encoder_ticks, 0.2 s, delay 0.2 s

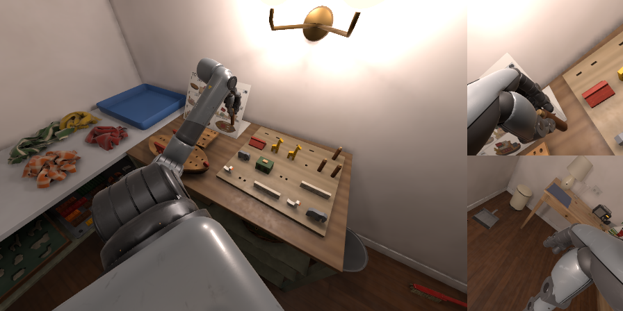R joints 82 120 -67 119 -101 95 -95, 421 -437 341, 0 0 -100, 36 -93 0, 96, tips 17 -13 122, 29 106 123, 6 107 125, -18 107 121. L joints 7 47 29 107 41 -93 11, 495 567 233, 0 -1 -100, -95 -32 0, 9, tips 16 -35 123, 25 -60 124, 6 -61 124, -14 -43 57. Torso joints 657. Base. Head 52 46. Camera 100 63 613, 43 55 -72, 78 -62 0
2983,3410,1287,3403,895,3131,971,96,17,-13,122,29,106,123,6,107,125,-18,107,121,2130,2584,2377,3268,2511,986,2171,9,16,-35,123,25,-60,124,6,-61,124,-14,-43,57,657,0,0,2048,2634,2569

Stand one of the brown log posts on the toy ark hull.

2983,3410,1288,3403,895,3131,971,96,17,-13,122,29,106,124,6,107,125,-18,107,121,2030,2580,2547,3274,2583,962,2053,0,18,-52,117,24,-51,121,6,-53,121,-13,-42,56,657,0,0,2048,2634,2569
